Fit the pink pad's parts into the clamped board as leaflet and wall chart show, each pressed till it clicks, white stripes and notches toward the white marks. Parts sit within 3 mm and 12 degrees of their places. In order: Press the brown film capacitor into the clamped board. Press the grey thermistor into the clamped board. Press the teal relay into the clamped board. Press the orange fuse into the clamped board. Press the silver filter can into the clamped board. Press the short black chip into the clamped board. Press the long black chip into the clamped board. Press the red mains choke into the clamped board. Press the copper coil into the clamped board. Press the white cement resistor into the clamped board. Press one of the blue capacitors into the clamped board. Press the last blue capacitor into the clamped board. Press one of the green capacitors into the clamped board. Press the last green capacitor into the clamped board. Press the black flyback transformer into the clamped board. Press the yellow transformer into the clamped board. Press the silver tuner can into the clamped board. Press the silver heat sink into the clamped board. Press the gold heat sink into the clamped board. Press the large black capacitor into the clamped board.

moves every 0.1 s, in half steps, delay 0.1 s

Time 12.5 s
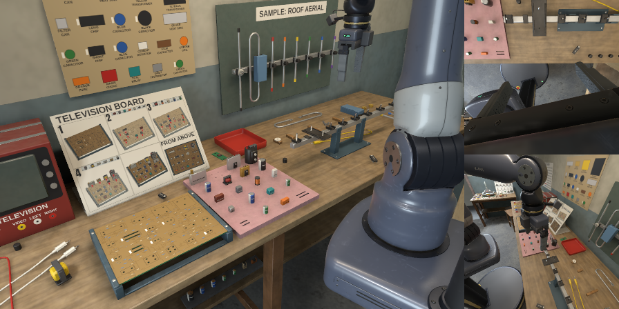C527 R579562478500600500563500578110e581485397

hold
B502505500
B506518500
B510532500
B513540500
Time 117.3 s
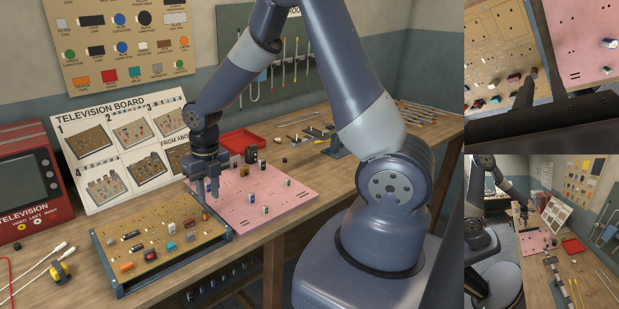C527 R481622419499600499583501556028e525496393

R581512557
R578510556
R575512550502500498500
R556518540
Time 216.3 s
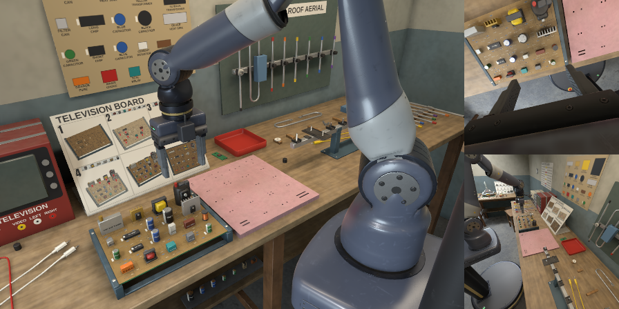C527 R466592405500600500583500556080e533489378

done
